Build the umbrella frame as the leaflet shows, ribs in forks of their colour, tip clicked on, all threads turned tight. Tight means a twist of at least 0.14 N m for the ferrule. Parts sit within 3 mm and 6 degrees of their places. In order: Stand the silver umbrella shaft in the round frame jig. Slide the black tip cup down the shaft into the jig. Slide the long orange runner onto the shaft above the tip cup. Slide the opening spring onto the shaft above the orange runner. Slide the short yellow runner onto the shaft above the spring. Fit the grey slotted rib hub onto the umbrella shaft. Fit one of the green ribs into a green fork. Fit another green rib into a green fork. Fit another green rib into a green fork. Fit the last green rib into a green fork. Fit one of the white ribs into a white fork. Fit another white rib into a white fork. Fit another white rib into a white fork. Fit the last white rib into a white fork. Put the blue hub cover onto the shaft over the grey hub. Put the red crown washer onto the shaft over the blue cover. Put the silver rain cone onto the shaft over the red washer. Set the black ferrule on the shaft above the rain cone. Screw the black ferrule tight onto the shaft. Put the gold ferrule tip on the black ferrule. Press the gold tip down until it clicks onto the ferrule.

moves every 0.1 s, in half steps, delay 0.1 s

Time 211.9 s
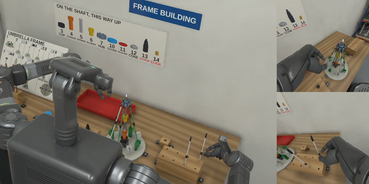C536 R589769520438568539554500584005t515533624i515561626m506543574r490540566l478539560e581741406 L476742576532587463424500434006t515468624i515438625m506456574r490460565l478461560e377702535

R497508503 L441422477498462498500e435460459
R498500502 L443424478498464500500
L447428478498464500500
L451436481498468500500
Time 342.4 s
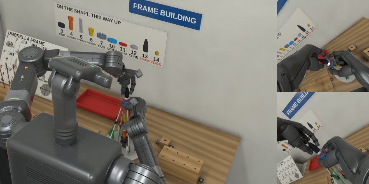C536 R502739563439526575577500563023t515521624i515572625m506545562r489543556l478542551e539765447 L501728563499600498456497410000t501463624i529441625m507455569r490459561l479460556e411683542

Lt511507500i490493500
Lt514506500i488495500
Lt510502500i491500500
Lt505494499i496506499
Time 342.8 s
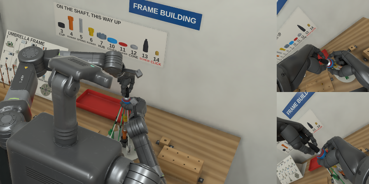C536 R502739563439526575577500563023t515521624i515572625m506545562r489543556l478542551e539765447 L501728563499600498456498410011t513470624i518434625m507455569r490459561l479460556e411683542

Lt502488498i500512498
Lt501486497i502514497
Lt498489497
Lt498489497i503513496
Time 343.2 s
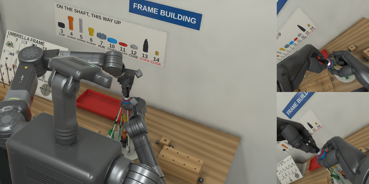C536 R502739563439526575577500563023t515521624i515572625m506545562r489543556l478542551e539765446 L501728563499600498456498410005t516466624i515437625m507455569r490459561l479460556e411683542

Lt497488497
Lt497487497i504513496
Lt497486497i504514496
Lt498485497i504514496
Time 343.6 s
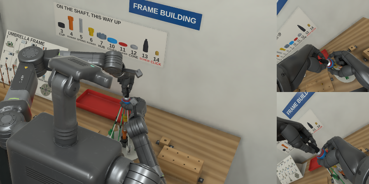C536 R502739563439526575577500563023t515521624i515572625m506545562r489543556l478542551e539765447 L501728563499600498456498410005t512466625i519438626m507455569r490459561l479460556e411683542

Li502515496
Lt500485497
Li499515495
Lt494498499i504503499
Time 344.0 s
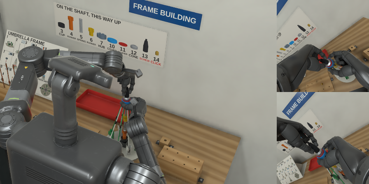C536 R502739563439526575577500563023t515521624i515572625m506545562r489543556l478542551e539765447 L501728563499600498456498410001t508464625i525440626m507455569r490459561l479460556e411683542

Lt492500499i505501499
L500500498t494502499i503499499
Lt501505500i498495500
Lt509507500i492493500
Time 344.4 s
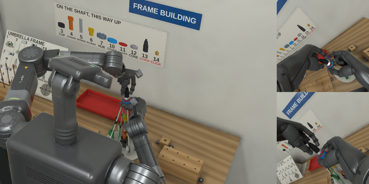C536 R502739563439526575577500563023t515521624i515572625m506545562r489543556l478542551e539765447 L501728563499600498456497410001t501464624i529441625m507455569r490459561l479460556e411683542

Lt513507500i487493500
Lt511503500i489497500
Lt506497499i494503499
Lt503490498i499511498
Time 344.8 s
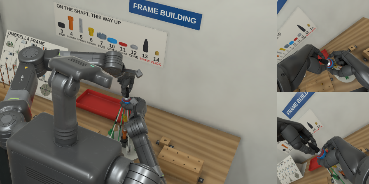C536 R502739563439526575577500563023t515521624i515572625m506545562r489543556l478542551e539765447 L501728563499600498456498410011t514470625i516434625m507455569r490459561l479460556e411683542

Lt502486497i502514497
Lt498488497i502513497
hold
Lt498488497i503513496
Lt498487497i504513496
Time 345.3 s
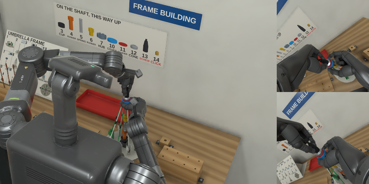C536 R502739563439526575577500563023t515521624i515572625m506545562r489543556l478542551e539765447 L501728563499600498456498410005t515467624i516438625m507455569r490459561l479460556e411683542

Lt497486497i504514496
Li504514496
Lt496485497i503515496
Lt497485497
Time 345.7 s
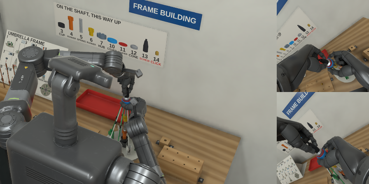C536 R502739563439526575578500563023t515521624i515572625m506545562r489543556l478542551e539765447 L501728563499600498456498410004t513466625i522439626m507455569r490459561l479460556e411683542

Lt498485497i500514496
Lt500489498i499510497
Lt496494498i502504498
Lt491499499i504498500
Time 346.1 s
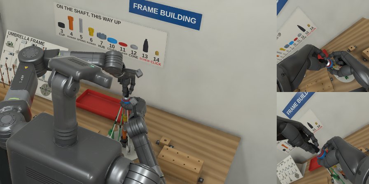C536 R502739563439526575577500563022t515521624i515572625m506545562r489543556l478542551e539765447 L501727563499600498456498410000t510464626i525444625m507455569r490459561l479460556e411683542

Lt490500498i504496500
Lt497503499i500494501
Lt505507499i494493500
Lt511508500i489493500
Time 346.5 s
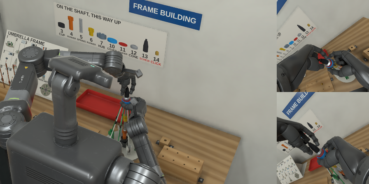C536 R502739563439526575577500563022t515521624i515572625m506545562r489543556l478542551e539765447 L501728563499600498456497410003t502465624i528439625m507455569r490459561l479460556e411683542

Lt511505500i489495500
Lt500499500i500500501m500500501
Lt503501500i497500500m499501505r500501503l500501502
Lt503502500r500502504l500502503
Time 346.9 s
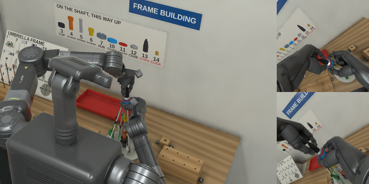C536 R502739563439526575577500563022t515521624i515572625m506545562r489543556l478542551e539765447 L501728563499600498456498410010t510470624i520434626m507455570r490459562l479460556e411683542

Rt500510498i501490498 Lt505503500i496499500
Rt500503500i500497500 Lt502502500r500500502l500500502
Rt500499500i500501500 Li499500500
Rt500499500i500501500
Rt500498500i500502500 Ll501500500
Rt500498500i500502500
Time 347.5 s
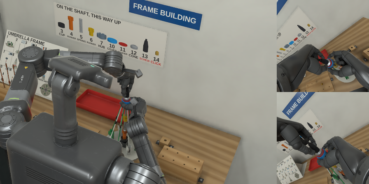C536 R502739563439526575577500563025t515520625i515573626m506545562r489543556l478542551e539765446 L501728563499600498456498410013t515473624i516433626m506456574r490460566l478461559e411683542

Rt500495500i500505500m500499502r500499501l500499501
Rt500493500i500507500m500499505r500499502
Rt500495500m500499506r500498506l501498505
Rm500500506r500499504l501499504
Rm500500506r501498504
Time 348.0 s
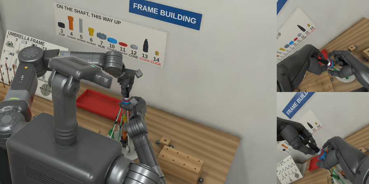C536 R502739563439526575577500563035t514513625i515581626m506544568r490541560l478540554e539765446 L501728563499600498456498410013t515473624i516434625m506457574r490460566l479461559e411683542

Rm500500505r501498503l501499503
Rr500499503
L500490498
Rr500500502l500500502 L500482498
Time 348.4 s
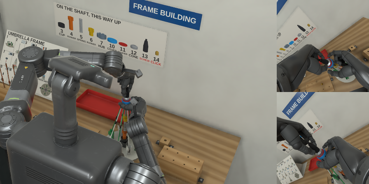C536 R502739563439526575577500563036t514512625i515581626m506544573r490539564l479539558e539765447 L501728563499600498456498410013t515473624i516434625m506457574r490460566l479461559e411683542

Rr500501502 L500468498
R501496496 L498460498
R504496491e511496496 L497458497498498498500
R509494486e522494492 L492462498499498496500t500503500i499497500
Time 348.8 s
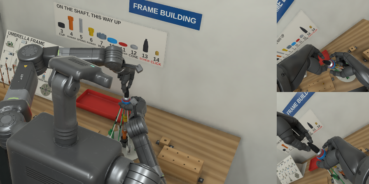C536 R502739562439526575577500563036t514512625i515581626m506544574r490540566l479539559e539765446 L501721563499600498456498410013t515473624i516434625m506457574r490460566l479461559e411681542

R517490477m500500501e528496485 L479490502498496489500t500508500i499492500
R525486469e531496480 L464520505496494481500t500513500i500487500
R525480469500498498500 L452546506493492474500t500511500
R520470472499494496500t501503500i501497500 L447560507493490468500
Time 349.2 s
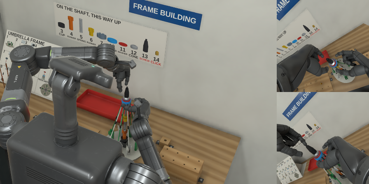C536 R507737557439526575577500563036t514512625i515581626m506544574r490540566l479539559e544764443 L496722564510599496459500409028t515482625i515423626m506456574r490460566l479461559e404682542

R512454482498488489500t501508500i501492500 L454556504493490466500
R504444493499482485500t500512500i500488500 L465540503493490466500
R497446503498476481500t500511500i500489500 L480522500491490465500e435532480
R494454507499474477500t500502499i500496499 L488512497491490465500
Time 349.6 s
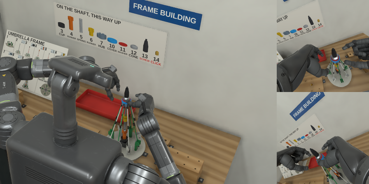C536 R508728554434532568570494571022t515521625i515572626m506544574r490540566l479539559e554758445 L488732565535593492467504406034t515487625i515420626m506456574r490460566l479461559e386694539

R496466507499472475500t501507498i501492498m500500498r500500498l500501499 L493506496493490466500
R496478507497472475500t500503500i500498500m500499500r500500501l500501500 L493502494493488466500
R496482507497472477500t500502500i500497500m500499500r500501500e547428520 L491504494493488466500
R496484507497472477500t500505499i500494499m500500498r500501498l501500499 L491504496493490464500
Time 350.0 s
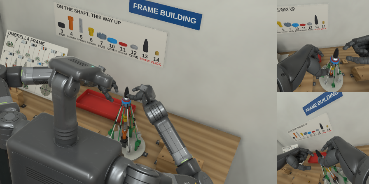C536 R507723556429546553552484584013t515527624i516566625m506543574r490540566l478540559e566745451 L487733565558581491476506403034t515487625i515420626m506456574r490460566l479461559e376700535

R498484508497472475500t500499500i499500500m500501500r500500501l500499500 L493506496493490464500
R496484507497472475500t500503500i500497500r500499500 L495506495491490465500
R496484507499472477500t499498501i499504501m500500502r500499501l500500501 L495506495491490465500
R496484507499472477500t500499501 L493506494493490466500
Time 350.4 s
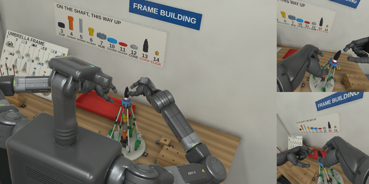C536 R506720558429560537530478593010t515529624i516563625m506544574r490540566l478539559e573730456 L486734565578562491485505401034t515487625i515420626m506456574r490460566l479461559e368707530

R496484507497472477500 L493506494493488466500
R494484507497472475500t500499500 L493506494493488466500
R492484507497472475500i500501500 L495506495493490468500
R494484507499472477500 L497504495494492470500
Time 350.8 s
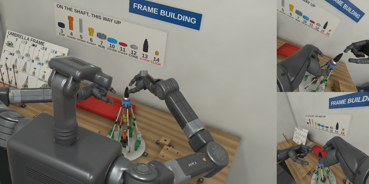C536 R505718559435573521506477597013t515527624i515566625m506544574r490540566l479539559e574719461 L485735564591540496494502400034t515487625i515420626m506456574r490460566l479461559e364716525

R494484507499472477500 L497502495495494476500e496534483
R494484507497472475500 L497502495497496485500
R492484507497472475500
R492486507499472475500 L500498498500498498500
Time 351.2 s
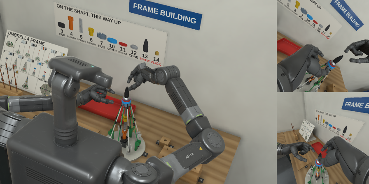C536 R504715561446584507482480596013t515527624i515567625m506544574r490540566l479539559e570711469 L485736564596526498498500400034t515487625i515420626m506456574r490460566l479461559e363723521

R493486505499472475500
R493484505497472475500
R492484507497472475500
R492486507499474477500
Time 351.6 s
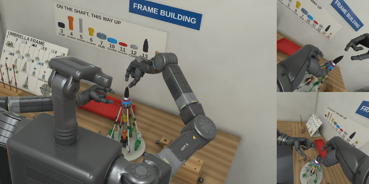C536 R503713562462592495459487590013t515527624i515567625m506544574r490540566l479539559e563703476 L485736564597526499499500400034t515487625i515420626m506456574r490460566l479461559e363724520

R493488505499474477500
R495492503498474479500
R496500501499480484500
R496510501499486487500
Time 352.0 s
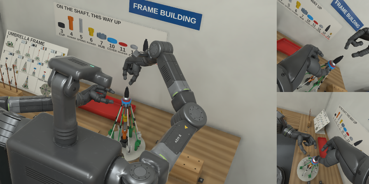C536 R502711564478597488441496580013t515527624i515567625m506544574r490540566l479539559e554695483 L484736564597526499499500400034t515487625i515420626m506456574r490460566l479461559e363724520

R498514500500492492500 L503498497
R500512498
hold
hold
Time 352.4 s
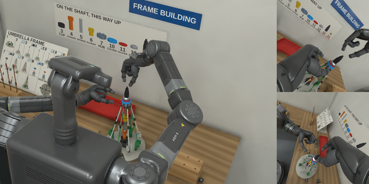C536 R501715564484598487437500577013t515527624i515567625m506544574r490540566l479539559e551694485 L485736564597526499499500400034t515487625i515420626m506456574r490460566l479461559e363724521

R500498498
hold
hold
R501498496
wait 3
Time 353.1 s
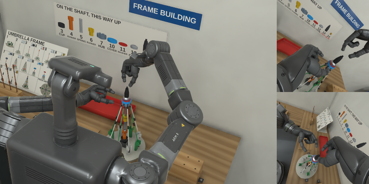C536 R501715564484598487437500577013t515527624i515567625m506544574r490540566l479539559e551695485 L485736564597526499499500400034t515487625i515420626m506456574r490460566l479461559e363724521

R503498495 L503496497
hold
hold
hold
L505498497
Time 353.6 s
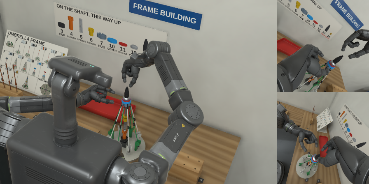C536 R502715564484598487437500578013t515527624i515567625m506544574r490540566l479539559e552695484 L485736564597526499499500400034t515487625i515420626m506456574r490460566l479461559e363724521

L511500498500502500500
L517502497
L523504499
L529506498
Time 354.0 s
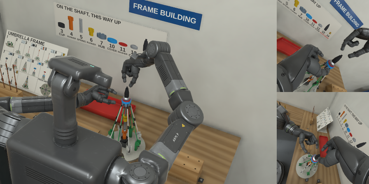C536 R502715564484598487437500578013t515527624i515567625m506544574r490540566l479539559e552695484 L487736564597526498498500400034t515487625i515420626m506456574r490460566l479461559e365725521

L533506497
L533506497
L533506497
L531504497
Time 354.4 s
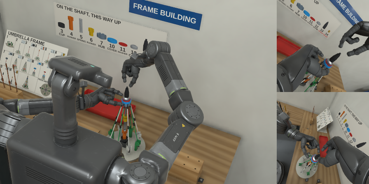C536 R502715564484598487437500578013t515527624i515567625m506544574r490540566l479539559e552695484 L493738564597526498498500400034t515487625i515420626m506456574r490460566l479461559e371729524

L528504496e525508509
L521504496
L513502497
hold
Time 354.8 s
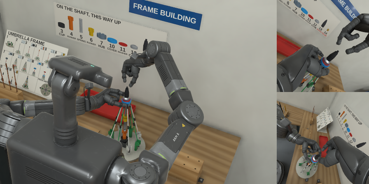C536 R502715564484598487437500577013t515527624i515567625m506544574r490540566l479539559e552695484 L500739564597526498498500400034t515487625i515420626m506456574r490460566l479461559e376732526

hold
L500496498t500496500i500503500
Lt500494500i500505500
Li500505500
Lt500495500i500505500
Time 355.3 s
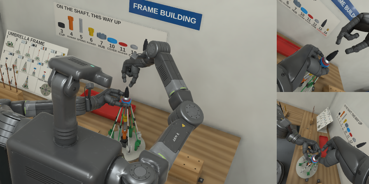C536 R502715564484598487437500577013t515527624i515567625m506544574r490540566l479539559e552695484 L500739564597526498498500400028t515483625i515423626m506456574r490460566l479461559e377732526

Lt500496500i500505500
Lt500496500i500505500
Lt500496499i500505499
Lt501485497i501515497m500500498r500500498l500500498
Lt502475493i503524493m500500497r500500497
Lt503472491i504527491m500500497r500500497l501500497
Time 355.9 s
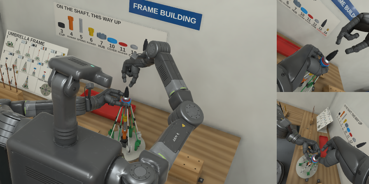C536 R502715564484598487437500577013t515527624i515567625m506544574r490540566l479539559e552695484 L500739564597526498498500400022t515479624i515428625m506456573r490460565l479461558e377732526

Lt503471491i504528490m500500497r500500497
Lm500500497r500500497l501499497
Lm500500497r500500497
Li503528491m500500497r500500497l500500498
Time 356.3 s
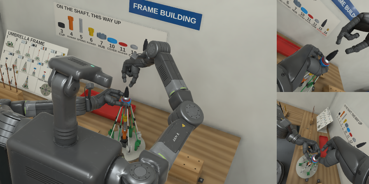C536 R502715564484598487437500578013t515527624i515567625m506544574r490540566l479539559e552695484 L500740564597526498498499400021t515478624i516429625m506456569r490460561l479460555e377732526

Lm501500497r500499497l500500498
R500498498
R500506498 L501498496500498500500m500500497r500499498l500499498
R498516498 L501498496500494500500
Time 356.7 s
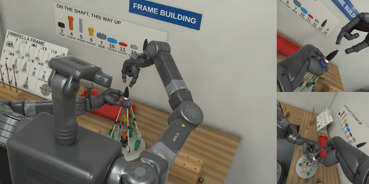C536 R502715564484598487437500578013t515527624i515567625m506544574r490540566l479539559e552695484 L500739564597526498498500400021t515478624i516429625m507456566r490459558l479460553e377732526

R501526496e504512499 L501498496500492500500
R500532498e504512499 L501498496500492500500m500499499r499499499l500499499
R500538498 L501498496500492500500
R501540496 L501498496502492498500
